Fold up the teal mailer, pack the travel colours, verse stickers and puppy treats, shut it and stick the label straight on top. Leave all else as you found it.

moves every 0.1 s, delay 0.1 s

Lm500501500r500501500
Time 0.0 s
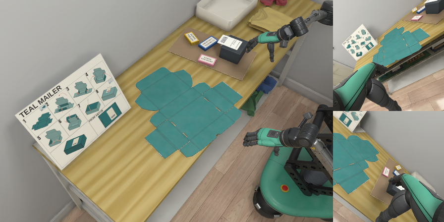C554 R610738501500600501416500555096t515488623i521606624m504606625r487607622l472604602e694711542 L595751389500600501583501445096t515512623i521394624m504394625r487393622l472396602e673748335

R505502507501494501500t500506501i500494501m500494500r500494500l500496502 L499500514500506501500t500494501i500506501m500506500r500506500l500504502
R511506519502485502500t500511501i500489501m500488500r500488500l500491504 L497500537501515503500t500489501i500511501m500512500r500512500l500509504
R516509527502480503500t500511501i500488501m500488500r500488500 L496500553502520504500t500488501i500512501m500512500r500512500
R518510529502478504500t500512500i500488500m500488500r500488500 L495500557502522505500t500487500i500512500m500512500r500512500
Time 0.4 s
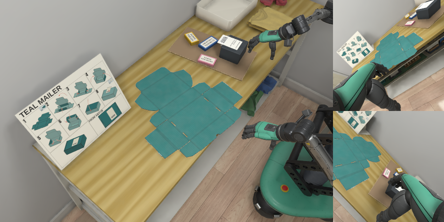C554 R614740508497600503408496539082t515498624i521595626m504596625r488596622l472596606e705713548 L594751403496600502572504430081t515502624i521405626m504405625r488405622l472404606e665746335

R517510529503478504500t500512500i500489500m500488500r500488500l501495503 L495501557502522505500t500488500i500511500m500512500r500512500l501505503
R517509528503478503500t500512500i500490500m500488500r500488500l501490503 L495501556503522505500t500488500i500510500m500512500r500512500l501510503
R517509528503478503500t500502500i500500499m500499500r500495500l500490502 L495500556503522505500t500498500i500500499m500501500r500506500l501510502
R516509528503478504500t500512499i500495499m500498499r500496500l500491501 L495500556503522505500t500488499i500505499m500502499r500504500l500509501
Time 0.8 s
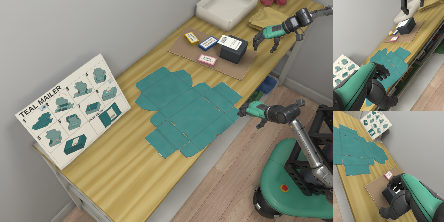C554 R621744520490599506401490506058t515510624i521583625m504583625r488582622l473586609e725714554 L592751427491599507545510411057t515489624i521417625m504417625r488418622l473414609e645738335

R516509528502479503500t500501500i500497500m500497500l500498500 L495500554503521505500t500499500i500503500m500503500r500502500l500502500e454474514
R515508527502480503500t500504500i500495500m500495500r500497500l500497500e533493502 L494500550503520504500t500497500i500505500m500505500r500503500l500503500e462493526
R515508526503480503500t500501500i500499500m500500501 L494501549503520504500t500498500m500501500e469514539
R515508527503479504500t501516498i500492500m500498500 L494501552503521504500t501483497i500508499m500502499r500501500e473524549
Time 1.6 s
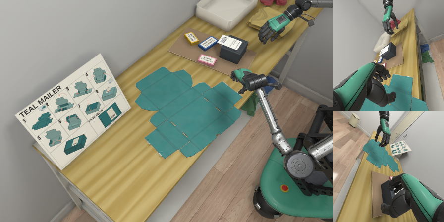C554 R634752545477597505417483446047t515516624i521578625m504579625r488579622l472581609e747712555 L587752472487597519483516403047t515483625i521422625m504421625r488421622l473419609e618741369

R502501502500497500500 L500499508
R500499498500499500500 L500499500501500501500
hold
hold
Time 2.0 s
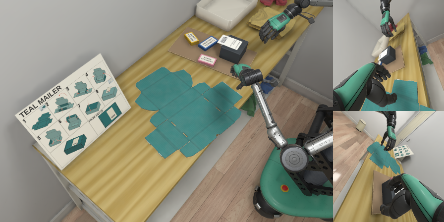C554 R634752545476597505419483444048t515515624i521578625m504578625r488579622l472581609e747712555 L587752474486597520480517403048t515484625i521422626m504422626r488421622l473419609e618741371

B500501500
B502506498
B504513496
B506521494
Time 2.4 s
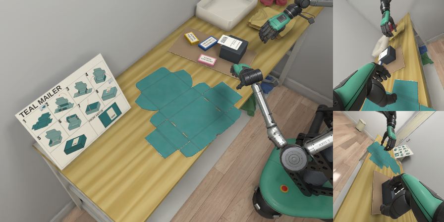C554 R633752545476597504419482445048t515515624i521578625m504578625r488579622l472581609e746712553 L586752474486597520480517404048t515484625i521422626m504422626r488421622l473419609e615741370

B507529492
B509537489
B512543487
B514549485
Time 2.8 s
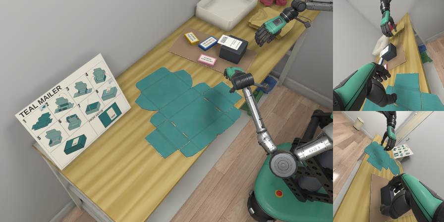C554 R625752536476597505417482447048t515515624i521578625m504578625r488579622l472581609e738712541 L575752467487597521477517404048t515484625i521422626m504422626r488421622l473419609e602741363

R499500499 B515554484
B516559482
B517562481
B518565481
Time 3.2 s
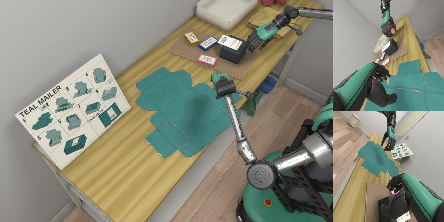C554 R611752524476597507414482452048t515515624i521578625m504578625r488579622l472581609e724712523 L557752457488597521472517406048t515484625i521422626m504422626r488421622l473419609e578741352

B519567480
B519568479
B519569479
B519568480
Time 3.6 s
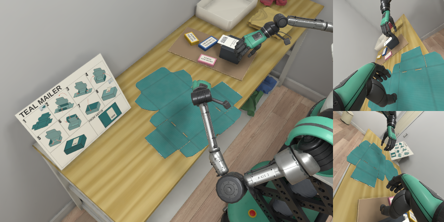C554 R593752511477597508411483457048t515515624i521578625m504578625r488579622l472581609e707712503 L536752447489597522466517407048t515484625i521422626m504422626r488421622l473419609e551741341

B518566481
B517563481
B516560482
L501499500 B516555483
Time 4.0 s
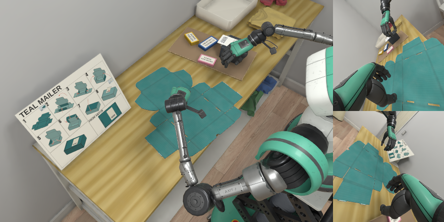C554 R576752499478597509409483462048t515515624i521578625m504578625r488579622l472581609e689712484 L515752439491597523461517410048t515484625i521422626m504422626r488421622l473419609e524741332

B514550485
B512545487
B510539489
B508531491
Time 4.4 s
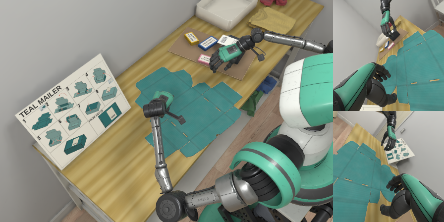C554 R563752491478597510408483466048t515515624i521578625m504578625r488579622l472581609e676712472 L500752433492597523457517411048t515484625i521422626m504422626r488421622l473419609e504741326

B506523493
B504516495
B502508497
hold
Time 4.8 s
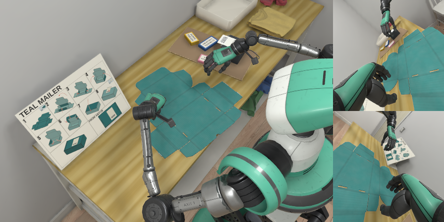C554 R558752488478597511407483467048t515515624i521578625m504578625r488579622l472581609e671712467 L494752432492597523456517412048t515484625i521422626m504422626r488421622l473419609e497741324

hold
hold
Re499507499
Re498514498
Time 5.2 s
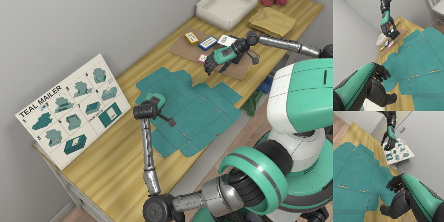C554 R559752488478597511407482467048t515515624i521578625m504578625r488579622l472581609e671713467 L495752432492597523456517412048t515484625i521422626m504422626r488421622l473419609e497741324

R499499499e497519497
Re496519497
Re494519497
R499500500501499500500e494520496
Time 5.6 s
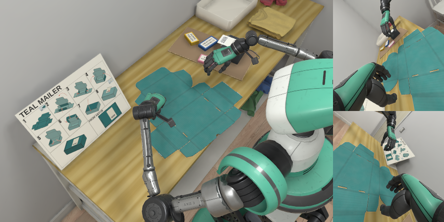C554 R559752488478597510407482468048t515515624i521578625m504578625r488579622l472581609e669721466 L495752432492597523456517412048t515484625i521422626m504422626r488421622l473419609e497741324

R499499500e492522495
Re492521495
hold
hold
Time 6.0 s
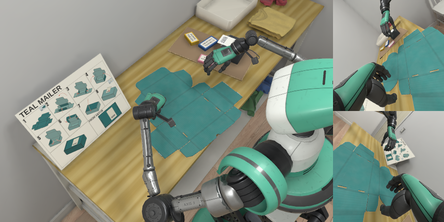C554 R559752488478597510407482467048t515515624i521578625m504578625r488579622l472581609e666729464 L495752432492597523456517412048t515484625i521422626m504422626r488421622l473419609e497741324

hold
hold
R494516510 L495516509
R487532520 L490532518
R484540525 L488539522
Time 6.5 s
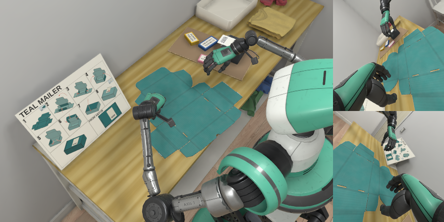C554 R558757491478597511407483467048t515515624i521578625m504578625r488579622l472581609e663732464 L493757434492597523456517412048t515484625i521422626m504422626r488421622l473419609e498743327

R486540524 L489539520
R491542516 L493541513
R495541508 L497539506
R498526503501500501500 L499525502
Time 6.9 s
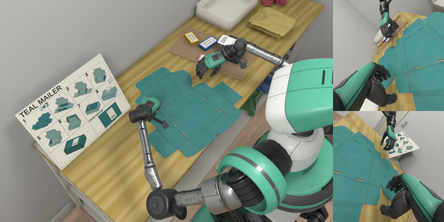C554 R552775499479597510407483467048t515515624i521578625m504578625r488579622l472581609e655739463 L489774442492597523456517412048t515484625i521422626m504422626r488421622l473419609e502748331

hold
hold
L500499499
hold
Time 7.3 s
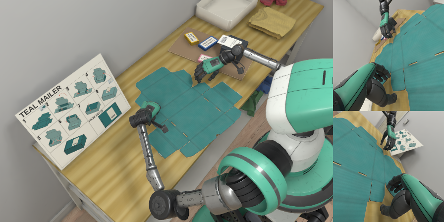C554 R552780500478597511407483467048t515515624i521578625m504578625r488579622l472581609e655739462 L489778442492597523456517412048t515484625i521422626m504422626r488421622l473419609e502748331

hold
L500499500
R500499500
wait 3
R499507497 L504505501
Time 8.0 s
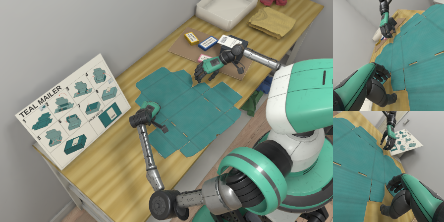C554 R552780500478597511407483467048t515515624i521578625m504578625r488579622l472581609e655739462 L489778442492597523456517412048t515484625i521422626m504422626r488421622l473419609e502748331

R498514494 L508510503
R496511492 L509508505
R494504492 L509502506
R492500492 L508500507
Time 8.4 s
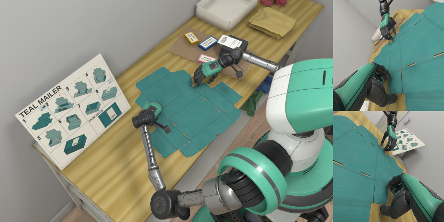C554 R550783497478597511407483467048t515515624i521578625m504578625r488579622l472581609e655741461 L492781444492597523456517412048t515484625i521422626m504422626r488421622l473419609e504750332

R492500493 L508499507
hold
R499499499 L502499502
R500494499499500503500t501504500 L501493501503500499500t502495499
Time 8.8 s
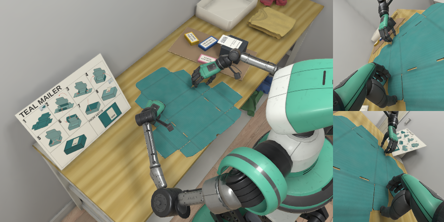C554 R548783495478597511407483467051t514512624i521578625m504578625r488579622l472581609e654741461 L494781446492597523456517412052t514489625i521422626m504422626r488421622l473419609e504750334

R500488499498500506500t502505501 L501487500505500497500t502494499
R500482498497500508500 L502482499507500496500t502493499
R498480498497500508500t503507500 L502481501508500496500t502492500
R491487502498500506500t503509500 L494487505506500497500t503492500
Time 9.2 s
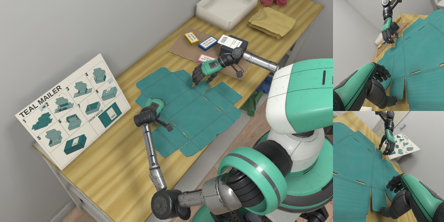C554 R548777495469595508409473467053t513511625i521578625m504578625r488579622l472581609e656742460 L495774446496595532457527414052t514489624i521422626m504422626r488421622l473419609e504750332

R483495506 L486495508t503491500
R478499509t503510499 L481499510t503491499
R478498509 L482499510501500499500t503491499
R485491503498500504500t504511499 L491492508504500498500t503490499
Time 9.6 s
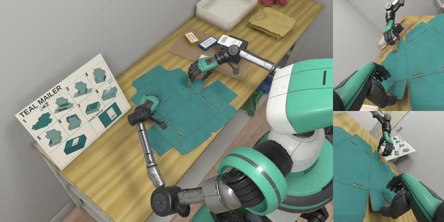C554 R540775498467594507410471468052t514512625i521578625m504578625r488579622l472581609e648742462 L487773449497594533457529415050t514487624i521422626m504422626r488421622l473419609e503749336

R492484496497500508500t504512499 L502484506507500496500
R494483492497500510500 L508482505509500496500t504490499
R494485493497500508500t504512499 L508485505508500496500
R499493500499500501500t505510499 L499493501501500499500t504492500
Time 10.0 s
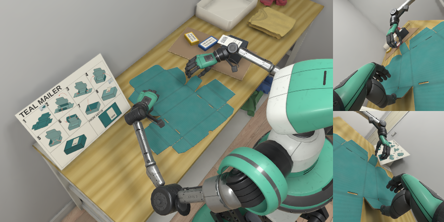C554 R538768496457590503414460469045t515518624i521578625m504578625r488579622l472581609e648743461 L489765452502590543458540418045t515482624i521422626m504422626r488421622l473419609e504750336

R505502508502501494500 L490501495494499503500
R510513513504501489500t501499500e499489507 L485512491490499505500t500502501
R512522513504500488500t498493501e497490506 L487522489488500506500t498506501
R509527510504500489500t497492501 L490526491489500505500t497507501
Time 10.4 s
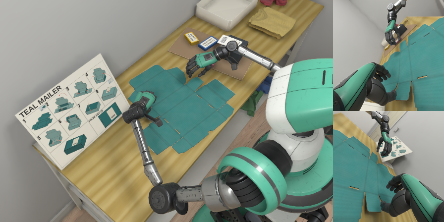C554 R541773501470595508409474468042t518521624i521578625m504578625r488579622l472581609e647740463 L484771448496595531457526414043t517480624i521422626m504422626r488421622l473419609e502747337

R505526507503500491500 L494526495492500504500t498505500
R502515503502500495500 L497517498495500503500
R501505501
hold
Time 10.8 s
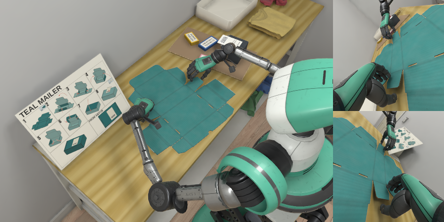C554 R543781503478597510407482467047t515516624i521578625m504578625r488579622l472581609e645740463 L482778447492597523456517412048t515485625i521422626m504422626r488421622l473419609e502746338

hold
hold
hold
R491503491 L511502510
R482503484 L521501519
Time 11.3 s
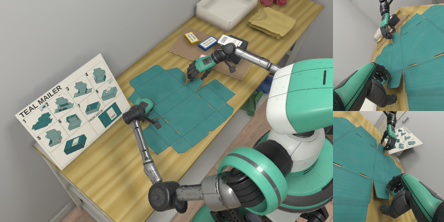C554 R543781502478597511407482467047t515516624i521578625m504578625r488579622l472581609e644740463 L482778447491597523456517412048t515485625i521422626m504422626r488421622l473419609e502747339

R482493484500502501500 L520491518501498499500
R486481488499505502500 L513479514502495499500t500499500
R486479488499508502500 L513478513502492499500
R483481487499511502500 L515481516502489499500t501497500
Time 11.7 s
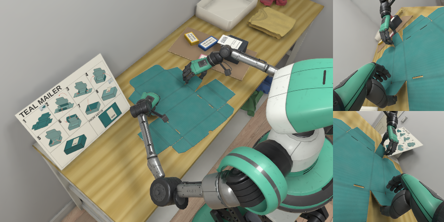C554 R535777496477597511406481472049t515514624i521578625m504578625r488579622l472581609e643740463 L490773454491597524461519410050t514486624i521422626m504422626r488421622l473419609e503747343

R480486485497513504500 L517486519504487497500
R478492484495514505500 L518492520505486495500
R478500484492515507500 L519501520506485492500t501497500
R478507485490516508500 L517508519507484489500
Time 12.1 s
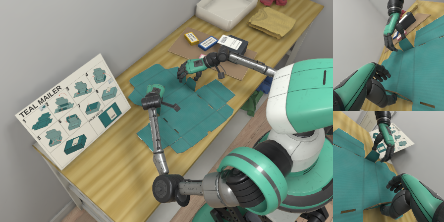C554 R526772490473596510404474492049t515514625i521578625m504578625r488579622l472581609e641743461 L497768463492596528480526405049t514486624i521422626m504422626r488421622l473419609e507750347

R482515488489516509500t501502499 L514517516507483488500
R486519491489515509500 L510521512507484489500
R492514495493510506500t501502500 L506515506505490493500
L502506501
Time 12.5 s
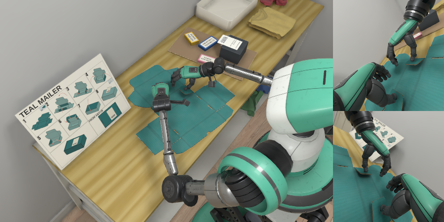C554 R519778485463593503409463518047t515516624i521578625m504578625r488579622l472581609e639750455 L503775469501593537507537407047t515483624i521422626m504422626r488421622l473419609e515757347

R500501500 L500501500
R501498501501499499500 L499498499499502501500t501500500
R506485502506492495500t501500500 L497483496496509507500t501501500
R511469505512484491500 L493468491493516512500
